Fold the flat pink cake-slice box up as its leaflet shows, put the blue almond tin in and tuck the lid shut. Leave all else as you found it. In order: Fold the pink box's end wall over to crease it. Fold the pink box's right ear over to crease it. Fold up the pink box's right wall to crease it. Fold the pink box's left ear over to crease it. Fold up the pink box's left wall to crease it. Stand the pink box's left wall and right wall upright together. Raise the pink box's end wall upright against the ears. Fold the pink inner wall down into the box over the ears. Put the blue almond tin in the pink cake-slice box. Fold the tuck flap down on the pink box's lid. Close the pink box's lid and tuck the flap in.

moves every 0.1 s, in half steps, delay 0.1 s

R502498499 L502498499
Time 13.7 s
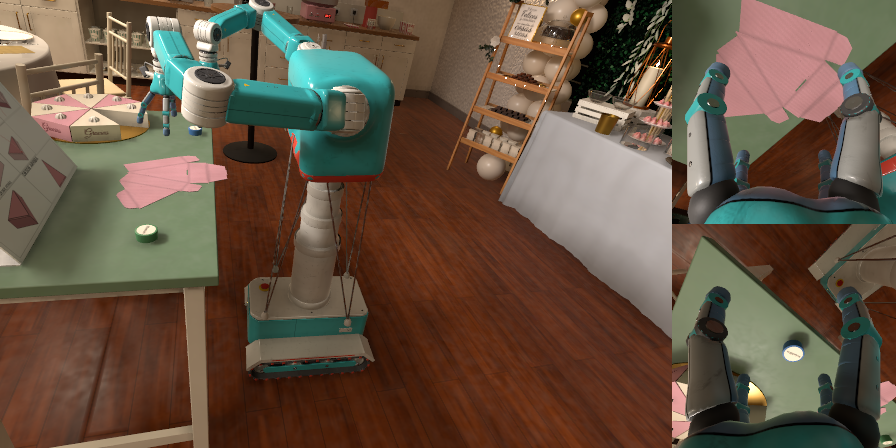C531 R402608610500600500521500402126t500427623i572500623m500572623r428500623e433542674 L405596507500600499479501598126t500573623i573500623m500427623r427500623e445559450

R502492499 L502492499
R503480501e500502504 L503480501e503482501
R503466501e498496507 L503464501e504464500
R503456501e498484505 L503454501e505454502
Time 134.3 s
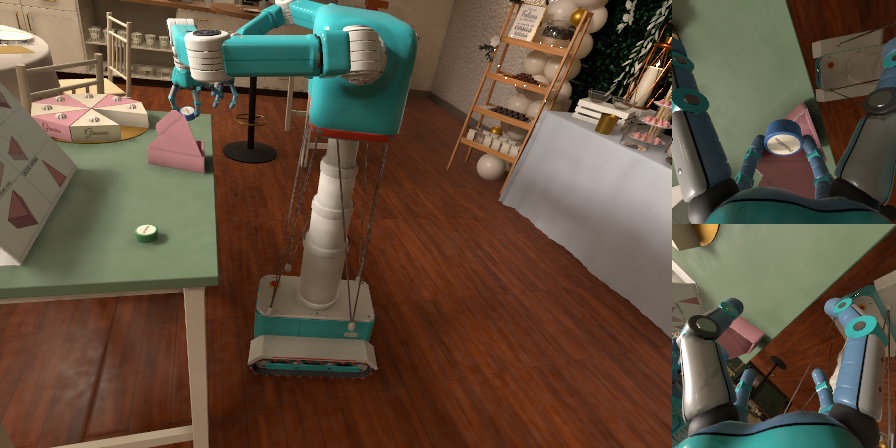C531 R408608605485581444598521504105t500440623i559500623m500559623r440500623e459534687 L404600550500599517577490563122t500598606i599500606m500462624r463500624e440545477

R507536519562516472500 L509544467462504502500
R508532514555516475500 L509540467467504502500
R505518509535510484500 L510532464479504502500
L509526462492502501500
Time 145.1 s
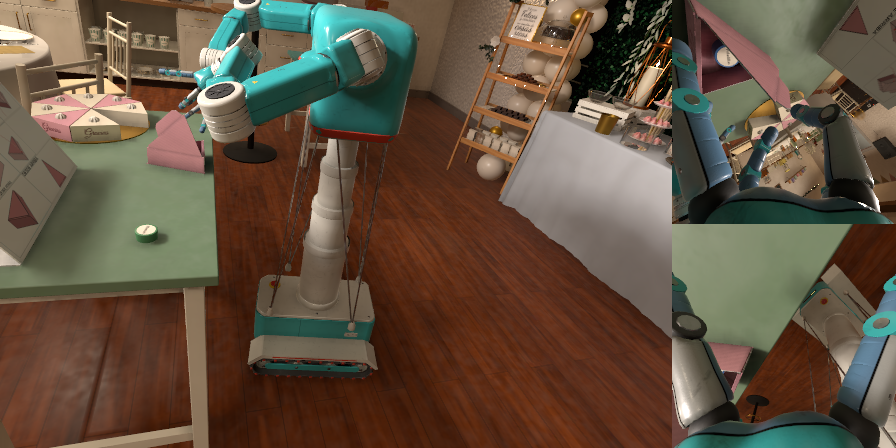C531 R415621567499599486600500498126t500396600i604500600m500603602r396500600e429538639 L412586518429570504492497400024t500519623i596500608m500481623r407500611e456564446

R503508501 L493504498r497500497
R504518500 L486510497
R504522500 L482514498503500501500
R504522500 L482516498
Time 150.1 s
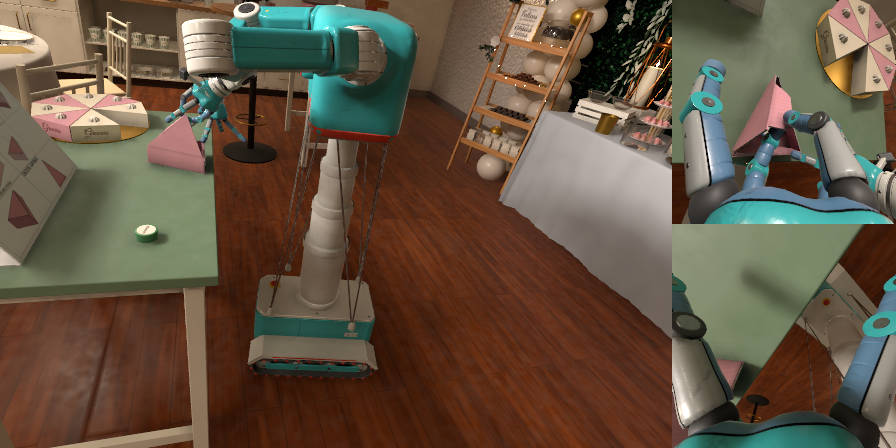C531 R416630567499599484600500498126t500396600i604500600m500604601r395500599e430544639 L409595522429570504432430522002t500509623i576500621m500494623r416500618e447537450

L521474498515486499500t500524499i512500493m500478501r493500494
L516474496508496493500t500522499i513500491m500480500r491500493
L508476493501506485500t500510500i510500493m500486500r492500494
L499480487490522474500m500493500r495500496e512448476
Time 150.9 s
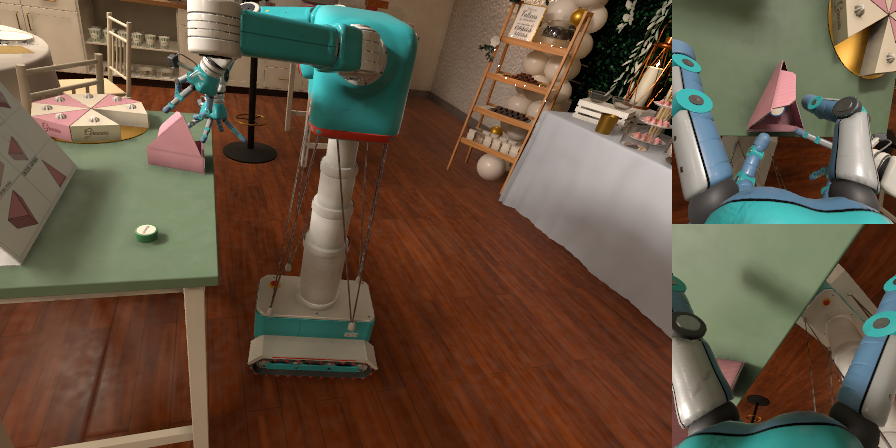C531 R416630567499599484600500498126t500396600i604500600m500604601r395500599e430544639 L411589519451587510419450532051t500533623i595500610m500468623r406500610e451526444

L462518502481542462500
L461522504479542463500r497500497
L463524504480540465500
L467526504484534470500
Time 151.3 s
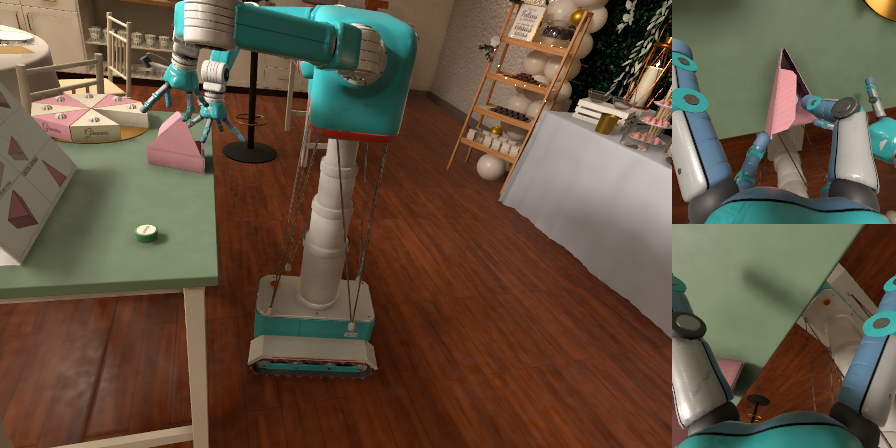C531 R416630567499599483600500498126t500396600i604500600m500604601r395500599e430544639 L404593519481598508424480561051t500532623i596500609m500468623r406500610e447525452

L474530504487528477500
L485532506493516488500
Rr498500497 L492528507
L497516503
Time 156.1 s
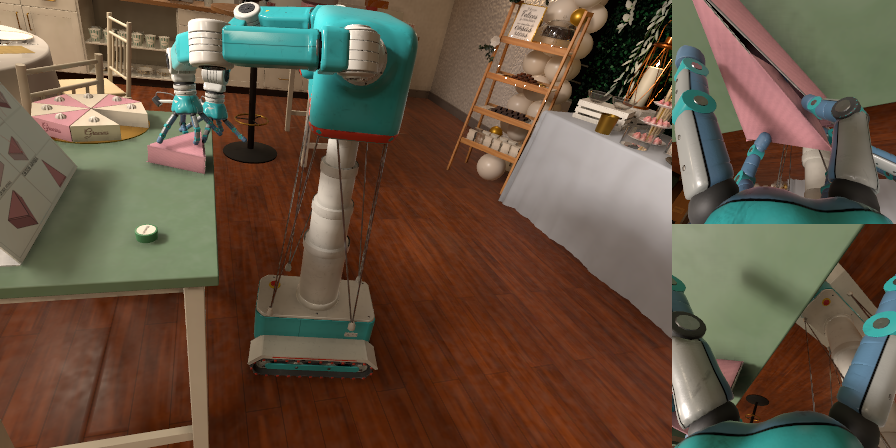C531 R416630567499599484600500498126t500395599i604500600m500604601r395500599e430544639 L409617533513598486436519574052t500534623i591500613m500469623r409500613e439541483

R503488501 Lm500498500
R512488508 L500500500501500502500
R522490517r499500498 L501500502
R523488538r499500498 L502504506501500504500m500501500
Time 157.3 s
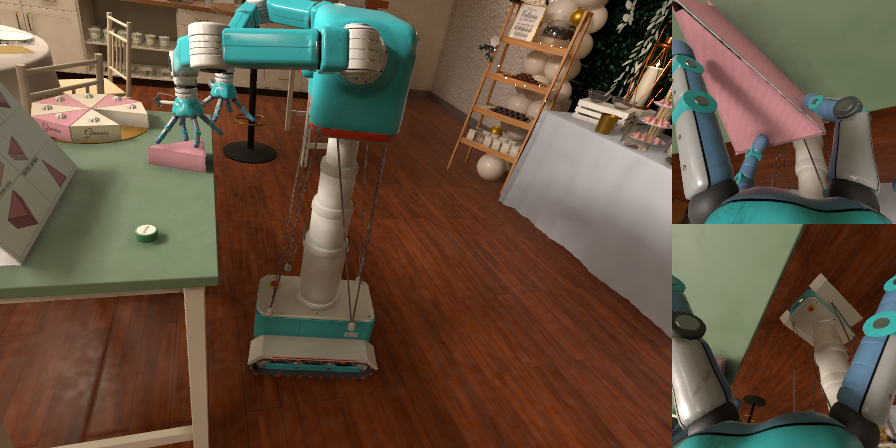C531 R419618589499599485600500498126t500395599i604500600m500604601r396500600e436532660 L407619537507599492435510575056t500535623i595500609m500465623r404500609e439542483

hold
hold
hold
R499484513 L501488502500500500500t500503500m500499500
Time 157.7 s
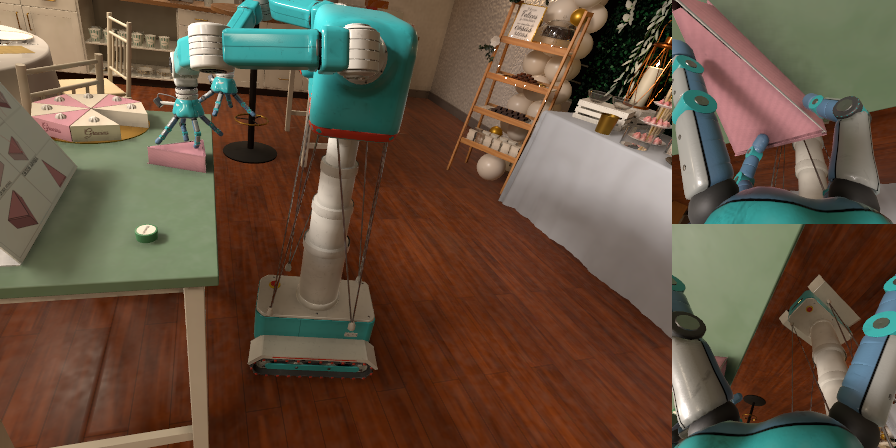C531 R418616592499599485600500498126t500395599i604500600m500604601r396500600e437531662 L408620536507599492435510575055t500535623i595500609m500466623r404500609e439543482

R497472527 L501476502t500511500m500489500
R499468530 L500456500t500519500m500479500
R502472527 L503444497t500524500m500474500
R499480515 L508436486t500527499m500472499
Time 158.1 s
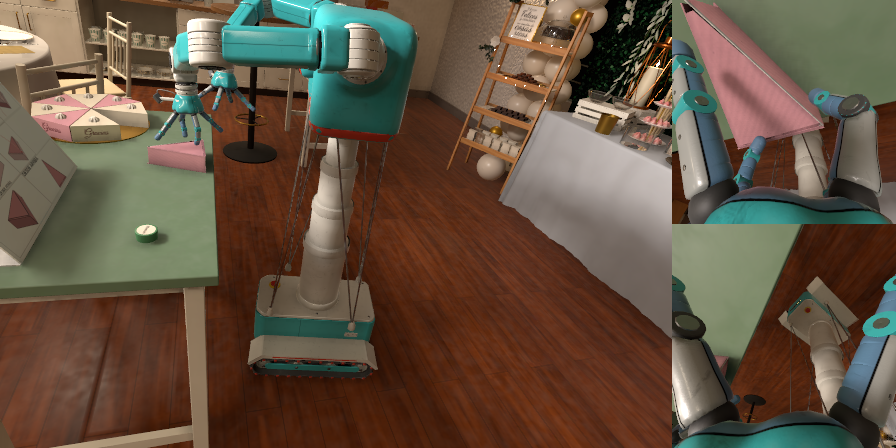C531 R418612596499599485600500497126t500395599i604500600m500604601r396500600e440528666 L407615537507599492435510575075t500545624i595500609m500457624r404500609e439540482

L514436471t500520499m500479499
L521436455
L530438444
R503498501 L531442443
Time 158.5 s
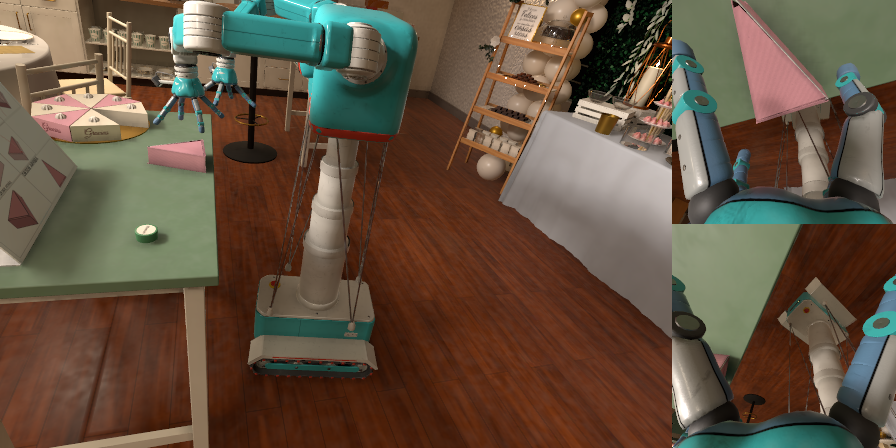C531 R417610598499599485600500498126t500395599i604500600m500604601r396500600e441526668 L410602531506600493435510575126t500573623i595500609m500428623r404500609e439531473

L525450449t500499500
L516468470
hold
hold
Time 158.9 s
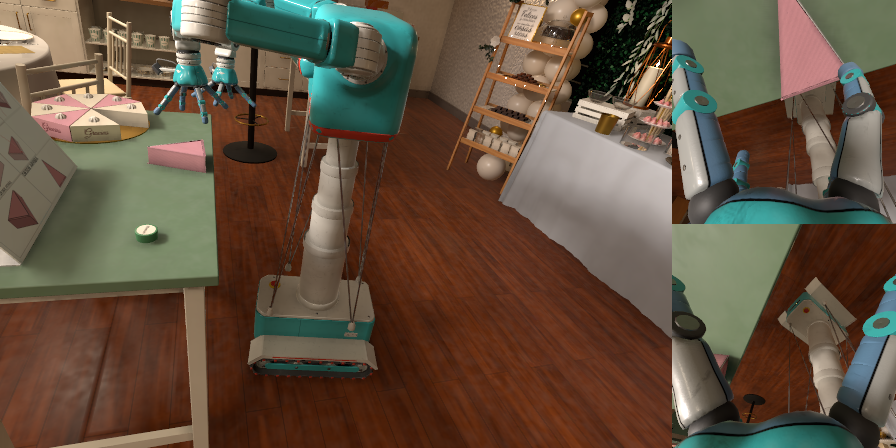C531 R417610598499599485600500498126t500395599i604500600m500604601r396500600e441526668 L415592521506600493435510575126t500573623i595500609m500427623r404500609e443524461

hold
hold
L502498499
hold
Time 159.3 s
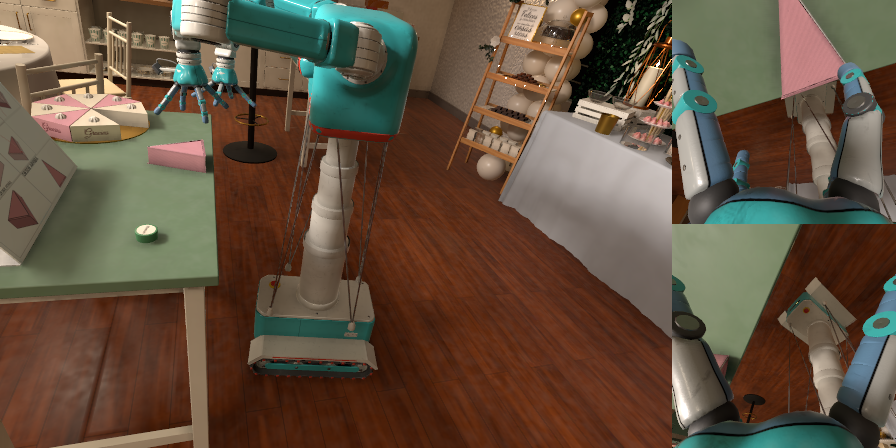C531 R417610598499599485600500497126t500395599i604500600m500604601r396500600e441526668 L415592521507600493435510575126t500572623i595500609m500427623r404500609e443524461

hold
hold
hold
hold
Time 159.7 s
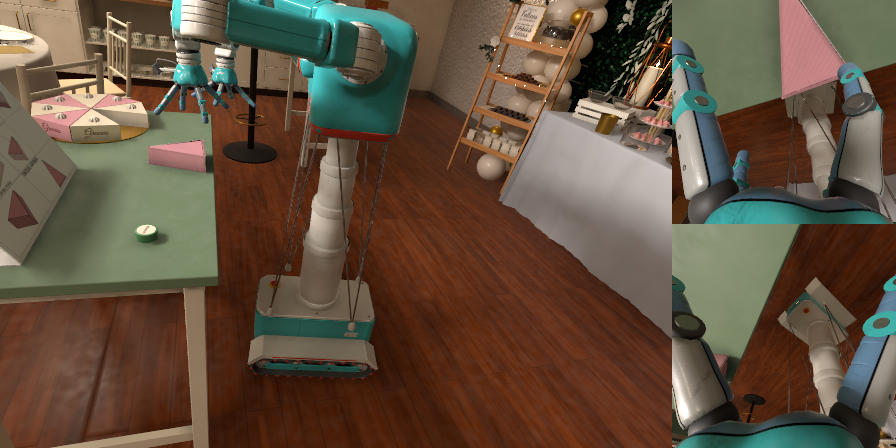C531 R417610598499599485600500497126t500395599i604500600m500604601r396500600e441526668 L415593521507599492435510575126t500572623i595500609m500427623r404500609e443524461

hold
hold
hold
hold
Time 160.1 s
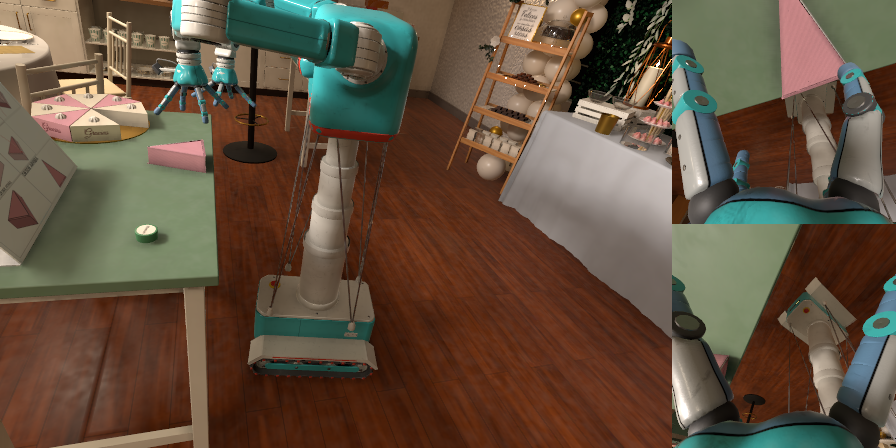C531 R417610598499599485600500497126t500395599i604500600m500604601r396500600e441526668 L415593521507599492435510575126t500572623i595500609m500427623r404500609e443524461

done
